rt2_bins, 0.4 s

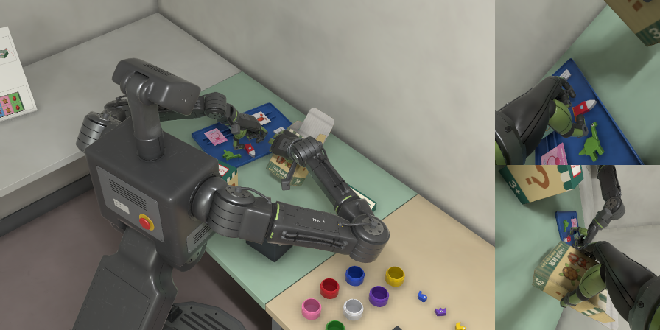R 458 -100 134, 61 6 -79, -4 100 5, 96, tips 16 -12 123, 22 105 124, 4 100 126, -13 99 122, -28 105 102. L 518 101 25, 0 0 -100, -90 44 0, 25, tips 16 -19 106, 17 -75 107, 6 -44 75, -10 -40 66, -21 -39 59. Base. Camera -682 -845 1396, 57 45 -69, 61 -79 -2

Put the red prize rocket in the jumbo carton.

0 128 128 128 128 128 128 28 128 128 128 128 128 128 128 128 128 128 128 128 128 128 128 128 128 111 128 128 128 189 128 128 128 128 128 128 128 128 128 128 128 128 128 128 128 128 128 128
